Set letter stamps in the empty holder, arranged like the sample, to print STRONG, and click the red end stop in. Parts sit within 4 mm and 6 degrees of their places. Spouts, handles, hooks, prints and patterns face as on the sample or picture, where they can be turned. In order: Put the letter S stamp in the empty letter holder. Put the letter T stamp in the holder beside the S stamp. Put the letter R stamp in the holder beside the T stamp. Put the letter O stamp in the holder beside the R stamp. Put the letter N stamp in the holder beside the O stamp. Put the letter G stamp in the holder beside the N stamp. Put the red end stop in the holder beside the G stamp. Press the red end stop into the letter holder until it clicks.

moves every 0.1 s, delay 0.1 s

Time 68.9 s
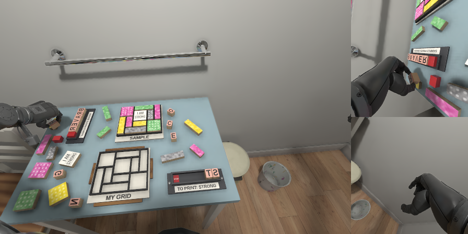C549 R659620338524592530474476593034t515513625i515580625m506543574r490540566l478539560e626595232 L377630358461588528442500419015t513475624i515434625m507455563r490457556l478458551e376529275

L529495478497516497500t501488498i502512497
L532498477497518497500t501486497i502513497
L535498477497520498500t502484496i503515496
L538498477496520498500t502483496i502517495
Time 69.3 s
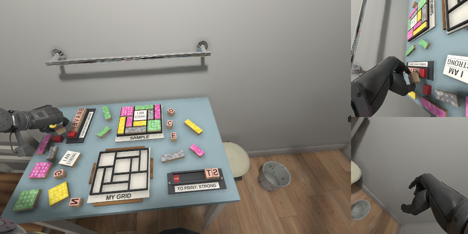C549 R659620338524592531474476593034t515513625i515580625m506543574r490540566l478539560e626595232 L388628350470590532428500431015t513475624i515435625m507455563r490457556l478458551e371532262

L537498478495519499500
L538499478495519500500t502485496i502515495e499501497
L537499479495519500500e500500501
L537499480495519500500t501491498i501509498e500501504
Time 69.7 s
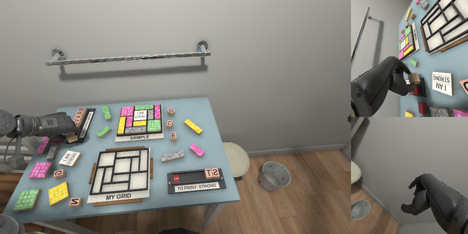C549 R659620338524592531474476593034t515513625i515580625m506543574r490540566l478539560e626595232 L405628339482592534410498457014t513474624i515435625m507455563r490457556l478458551e369536257

L538499480495519500500t501492498i500507498
L539499480495519501500
L539499481496519501500i501508498
L539499482496519502500
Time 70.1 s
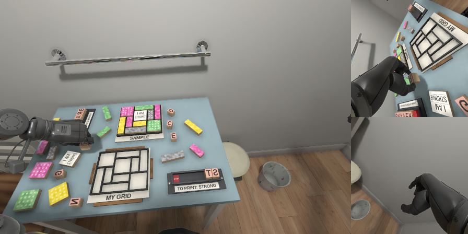C549 R659621338524592530474476593034t515513625i515580625m506543574r490540566l478539560e626595232 L421628330490594532402495483015t513475624i515434625m507455563r490457556l478458551e370537259

L539499483497519502500
L540499484497519501500
L541500484497519501500
L540500485498519501500
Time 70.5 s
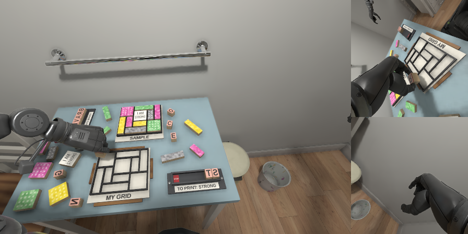C549 R659621338524592530474476593034t515513625i515580625m506543574r490540566l478539560e626595232 L438628323496596529401492511015t513475624i515434625m507455563r490457556l478458551e369543265

L540499485499519501500
L541499486500520500500
L541499487501519500500
L542499487501520500500
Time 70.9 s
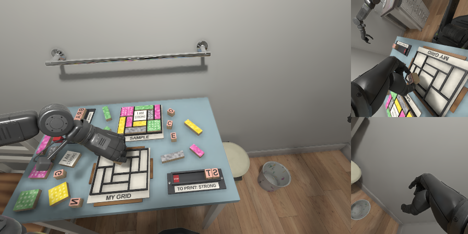C549 R659621338524592530474476593034t515513625i515580625m506543574r490540566l478539560e626595232 L454628317502596528408491538015t513475624i515434625m507455563r490457556l478458551e371558274

L541499489502520499500
L542500490502520499500
L542500490503519499500
L541499491503519498500
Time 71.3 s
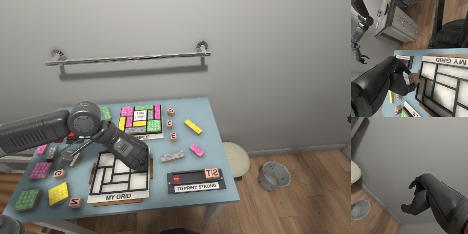C549 R659621338524592530474476593034t515513625i515580625m506543574r490540566l478539560e626595232 L472628312511595529422490562015t513475624i515434625m507455563r490457556l478458551e380576285

L542499491504519498500
L542500493504519498500
L541500494504519497500
L541499495504519497500
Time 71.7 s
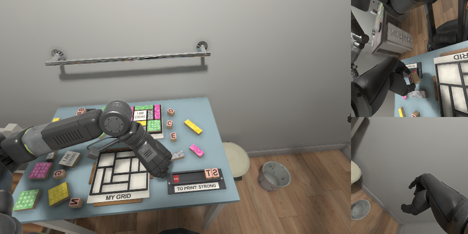C549 R659621338524592530474476593034t515513625i515580625m506543574r490540566l478539560e625595232 L488628309520594529439488578015t513475624i515434625m507455563r490457556l478458551e395590297

L541500496505518496500
L542501497505518496500
L540504498504519495500t501492499
L536506500503519495500
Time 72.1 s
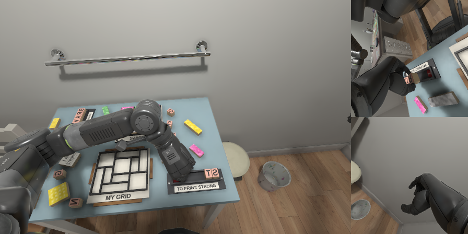C549 R659621338524592530474476593034t515513625i515580625m506543574r490540566l478539560e625595232 L508629307533590528464484592015t513475624i515434625m507455563r490457556l478458551e413597306

L527509500503517495500m500500501
L517509501502514495500
L507508500501510496500
L502504499501505498500
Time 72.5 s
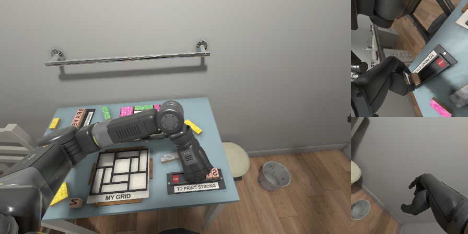C549 R659621338524592530474476593034t515513625i515580625m506543574r490540566l478539560e625595232 L520632307545587522487482598015t513475624i515434625m507455564r490457556l478458551e425600310

hold
hold
hold
hold
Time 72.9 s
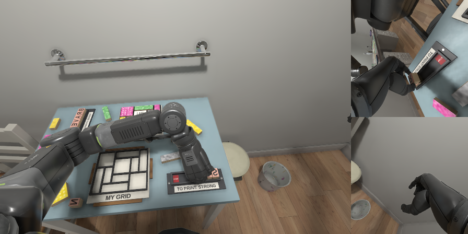C549 R659621338524592530474476593034t515513625i515580625m506543574r490540566l478539560e625595232 L521633307547586520491482598015t513475624i515434625m507455564r490457556l478458551e426601310

L498499500
hold
L497499499
L498499499
hold
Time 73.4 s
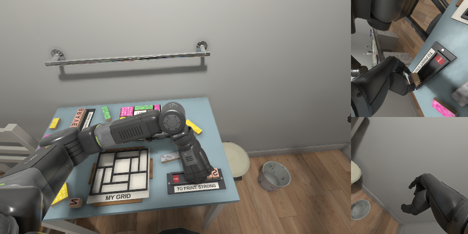C549 R659621338524592530474476593034t515513625i515580625m506543574r490540566l478539560e625595232 L521633307547586520491482598015t513475624i515434625m507455564r490457556l478458551e425601310

hold
L498506499499500499500
L498512499499500498500
L498513499
L499509499
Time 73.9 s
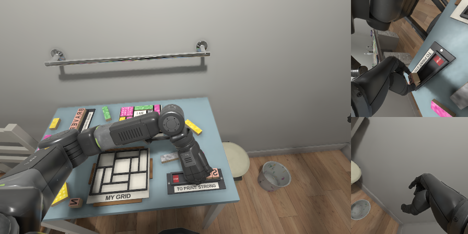C549 R659621338524592530474476593034t515513625i515580625m506543574r490540566l478539560e625595232 L521636306548585520490483598015t513475624i515434625m507455564r490457556l478458551e424602309

L499506500
L499504500
L499502498498500500500
L499501498496500500500
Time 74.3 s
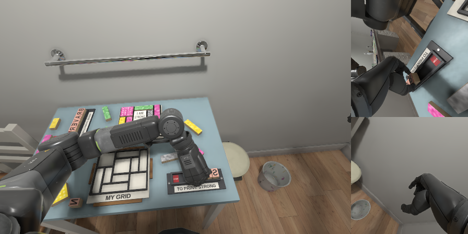C549 R659621338524592530474476593034t515513625i515580625m506543574r490540566l478539560e625595232 L521639307549585520490483598015t513475624i515434625m507455564r490457556l478458551e424603308

L499501500492500499500
L499502502488500498500
L500503503489500499500
L501503502492500499500t501489498i502509498
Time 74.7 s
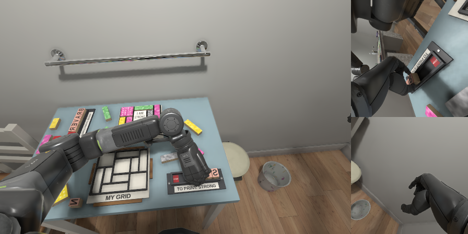C549 R659621338524592530474476593034t515513625i515580625m506543574r490540566l478539560e625595232 L521640306549586510490494599015t513475625i515435625m507455564r490457556l478458551e425604307

L502502501t500491498i501507498m500500499
L502501500
Li501507498
hold
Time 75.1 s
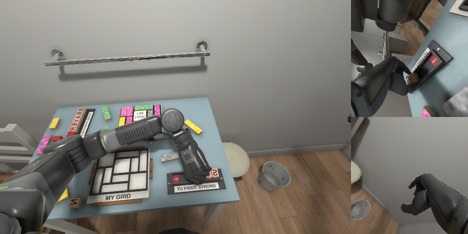C549 R659621338524592530474476593034t515513625i515580625m506543574r490540566l478539560e625595232 L522641307550586504490501599015t512475624i515435625m507455563r490457556l478458551e426605307

hold
Lt501496499i501504499
L499500500t500501500i499500500
Li500499500
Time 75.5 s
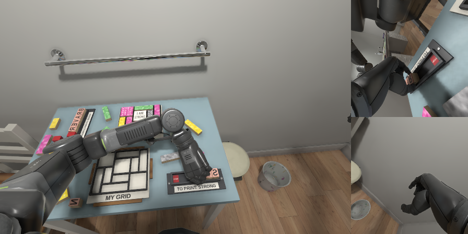C549 R659621338524592530474476593034t515513625i515580625m506543574r490540566l478539560e625595232 L522641307550586504490501599016t512476624i516435625m507455563r490457556l478458551e426605307

Lt500501500i500498500
Lt500502500i500498500
L499499499t500503500i500497500
L499498499t501508500i500491500m500501504r500500503l500502503
L499496499t502509500i500488500m500502507r500501504l500501503
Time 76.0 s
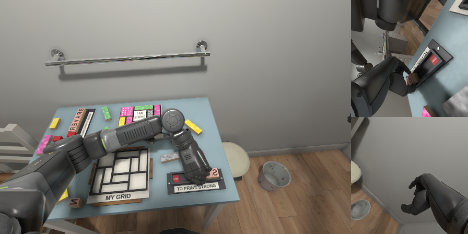C549 R659621338524592530474476593034t515513625i515580625m506543574r490540566l478539560e625595232 L522642307550586504490501599019t512478624i515432625m507455563r490457556l478458551e426605307

L499491500m499501509r500502507l501502506
R498498500 L498486500t502504500l500501504
R493499501500499500500 L494479500t501501500m499499504r499500503l500500503
R485499504500498500500 L488474501500499501500m500500502r500500502l500500502
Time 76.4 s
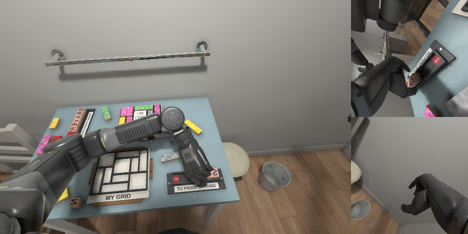C549 R659621338524592530474476593034t515513625i515580625m506543574r490540566l478539560e625595232 L522639307550586504490501600033t514487624i515420625m506457572r490459563l479460556e426604307

R475500507500497500500 L480475502501496502500m500500502r500500502
R467500509500497500500 L473480502501492504500e474485500
R458501512500496500500 L469486502501487506500l500500501
R451501515500496501500 L468490502501484508500r500501501
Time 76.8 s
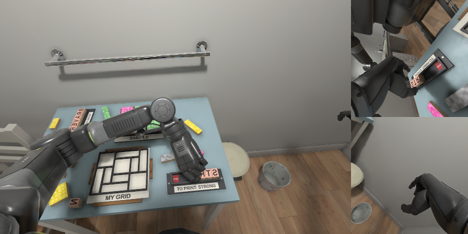C549 R650621340523592531470476592034t515513625i515580625m506543574r490540566l478539560e624596232 L514629308547588508484499599033t514487624i515420625m506457574r490459565l479460558e419599308

R446502517501495502500 L468493502501482508500
R444502517501495503500 L468494502500482507500l501501501
R444502517501495503500 L467495503500483505500
R444501517501496503500 L467496503500483504500
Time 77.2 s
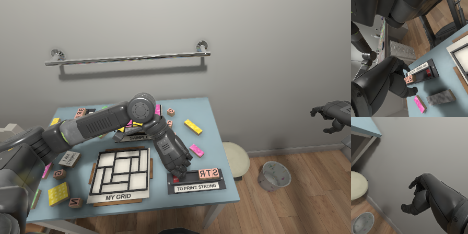C549 R629623347518593533465475590034t515513625i515580625m506543574r490540566l478539560e620601236 L501626310534592519461495592033t514487624i515420625m506457574r490460566l478460559e406594305

R444501517501496503500 L466496503499483504500
R445501517501496503500 L467496502499484503500
R446502517501495503500 L467496503499484502500
R445502517501495503500 L467497503499484502500
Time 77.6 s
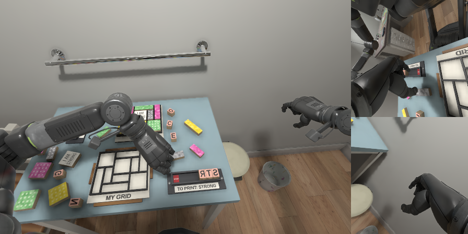C549 R606624355513593535461472588034t515513625i515580625m506543574r490540566l478539560e614606243 L487625311524594525441493580033t514487624i515420625m506457574r490460566l479461560e393587297

R445502517501496502500 L467497503499484501500
R445502518501496501500 L468496503499484501500
R445502517500496500500 L467496503499484501500
R446502517500496499500 L468496503499484500500
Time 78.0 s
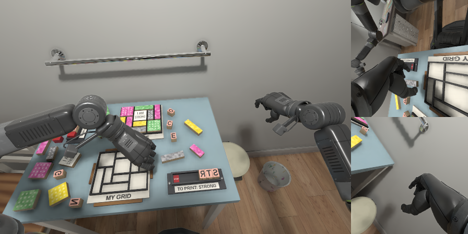C549 R584625363508593537456470585034t515513625i515580625m506543574r490540566l478539560e605609252 L474624313515595528424493564033t514487624i515420625m506457574r490460566l479461560e380576286

R447501517500496497500 L468496504499484500500
R449502516499497496500 L468496504499484501500
R456501513499497495500 L469496503498484501500
R466501510498497495500 L471496503498484501500
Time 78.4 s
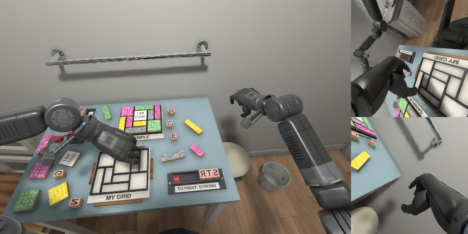C549 R562626370509593536451473583034t515513625i515580625m506543574r490540566l478539560e593610263 L460622315508595530411494545033t514487624i515420625m506457574r490460566l479461560e372560275

R476500507499498495500 L477496502499486501500
R485500505499499496500 L485497501499490502500
R493500502 L493498500499494501500
hold
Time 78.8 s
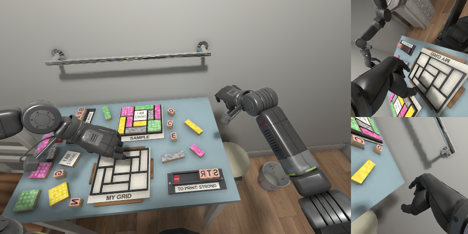C549 R551627374515593534447478582034t515513625i515580625m506543574r490540566l478539560e586609269 L450621316501596528404493527033t514487624i515420625m506457574r490460566l479461560e370547268

hold
hold
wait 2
L502500499
R502499499 L503500499
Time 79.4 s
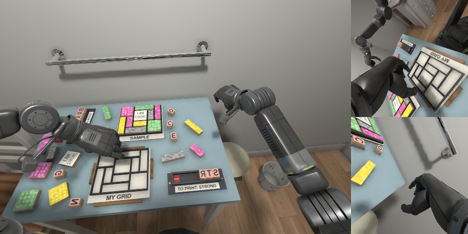C549 R550627374515593534446479582034t515513625i515580625m506543574r490540566l478539560e585609270 L449621316500596528403493525033t514487624i515420625m506457574r490460566l479461560e370546267

hold
hold
hold
B500500503
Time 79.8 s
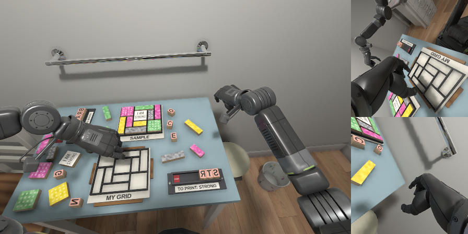C549 R550627374515593534446478582034t515513625i515580625m506543574r490540566l478539560e586609270 L450622316500596528403493525033t514487624i515420625m506457574r490460566l479461560e370546267

B500500515
B500500533
R500499499 B500500549
B500500561
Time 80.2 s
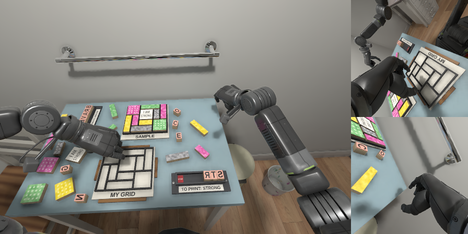C549 R550627374515593534446478582034t515513625i515580625m506543574r490540566l478539560e586609268 L450622316500596528403493525033t514487624i515420625m506457574r490460566l479461560e371546270

B499500567
B499500569
B500500563
B500500552
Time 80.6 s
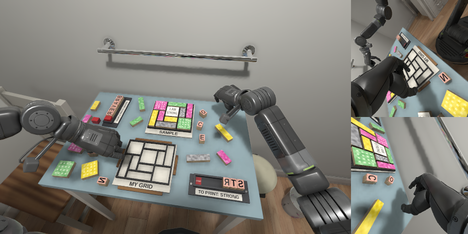C549 R550627374515593534446479582034t515513625i515580625m506543574r490540566l478539560e586609270 L450622316500596528403493525033t514487624i515420625m506457574r490460566l479461560e370546267

B500500537
B500500519
R501499499
hold
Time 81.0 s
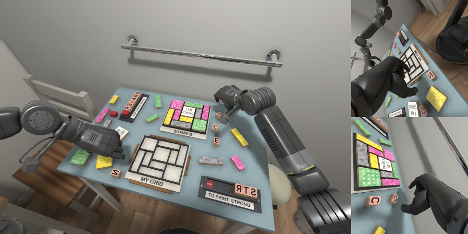C549 R550627374515593534446479582034t515513625i515580625m506543574r490540566l478539560e586609270 L450622316500596528403493525033t514487624i515420625m506457574r490460566l479461560e371546268

hold
hold
R499502499502498506500
R497506500503497511500
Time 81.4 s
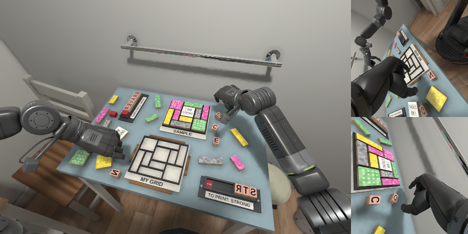C549 R550627374514593534446478581034t515513625i515580625m506543574r490540566l478539560e586609270 L450622316500596528403493525033t514487624i515420625m506457574r490460566l479461560e370546267

R498509500503498510500
R498509500501499503500
R498511500499501494500
R497509500497502489500
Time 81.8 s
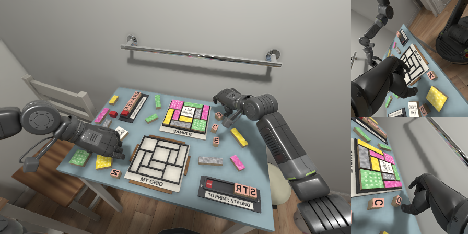C549 R549631374505593537447471579034t515513625i515580625m506543574r490540566l478539560e586611267 L450622316500596528403493525033t514487624i515420625m506457574r490460566l479461560e370546268

R498505500498502491500
hold
hold
hold
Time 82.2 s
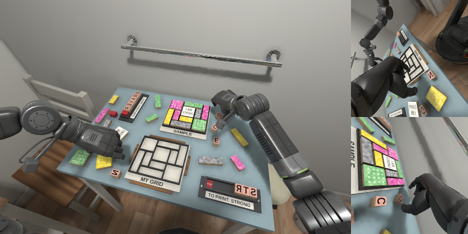C549 R548633374515593535446478581034t515513625i515580625m506543574r490540566l478539560e584611269 L450622316500596528403493525033t514487624i515420625m506457574r490460566l479461560e370546267

R502507501496501498500t500501500i500499500
R502515503491502495500t500511499i500490499m500500499r500500499l500500499
R502519505489502493500t500503500i500498500m500500499r500501500l501500500
R502518505490502494500t500507499i500493499r500501500
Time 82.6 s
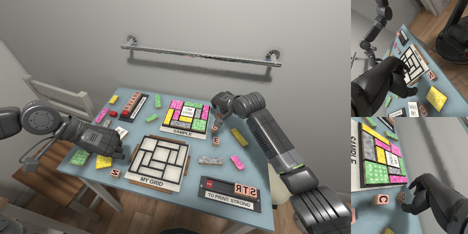C549 R549637375520594527446487584026t515518624i515575625m506543574r490540566l478539559e582609271 L450622316500596528403493525033t514487624i515420625m506457574r490460566l479461560e370546268

R502514503492502495500t500499500i500501500m500500501r500500501
R501509500494502497500t500499500m500500501
hold
R500501499
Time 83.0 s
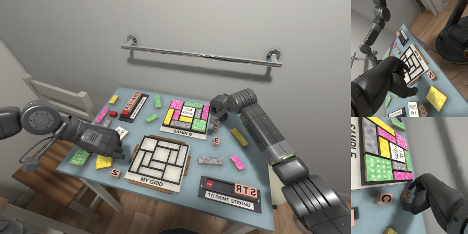C549 R550643376526595516448500586025t515519624i515575625m506543574r490540566l479539560e578606276 L450622316500596528403493525033t514487624i515420625m506457574r490460566l479461560e370546267

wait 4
Rt500505500i500495500
Rt500511500i500490500
Rt500511500i500489500
Rt500504500i500497500m500500499r500500499
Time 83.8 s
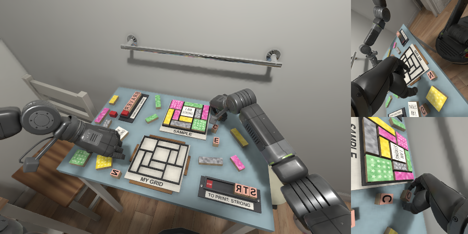C549 R550643376526595516448500586020t515522624i515571625m506543574r490540566l479539560e578606276 L450622316500596528403493525033t514487624i515420625m506457574r490460566l479461560e370546267

Rt501508498i501492498m500500497r500500497l500500498
R501499499t501515496i502486496l500500497
R501495499t501516496i502485496m500500497r500500497
R501489499t501516495i502484495m500500497r500500497l501500497
R501480499i502484495m500500497r500500497
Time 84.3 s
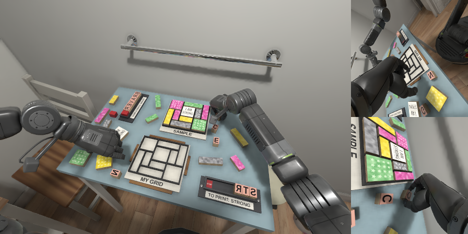C549 R550643376526595516448500586013t515527624i515567625m506544572r490540563l479539557e578606276 L450622316500596528403493525033t514487624i515420625m506457574r490460566l479461560e370546267

R500472497m500500497r500500497l501501498
R499469486501501501500m500500497r500500497l500500498
R499474469503503503500
R500483456504507505500m500500497r500501497l500500498e523520471
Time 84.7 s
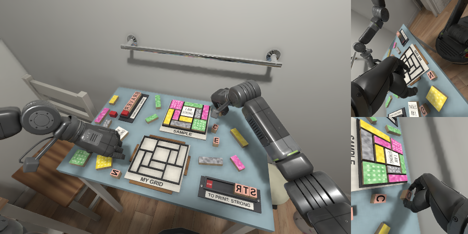C549 R549633374526595517449499586013t515527624i515567625m506544568r490540560l479540554e580604276 L450622316500596528403493525033t514487624i515420625m506457574r490460566l479461560e370546267

R499490451506510508500e522524465
R498496449506512509500m500500497l500501498
R497499448505513509500
R497499449504513508500t501516496m500501498r499501499l500501499
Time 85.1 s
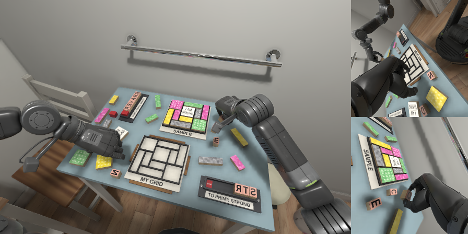C549 R548628358520596521458489590013t515527624i515567625m507544565r490541557l479540552e588614262 L450622316500596528403493525033t514487624i515420625m506457574r490460566l479461560e370546268

R497500450503514507500
R498500450502515506500
R497500449501515505500r500502499l500501499
R497500451500515503500
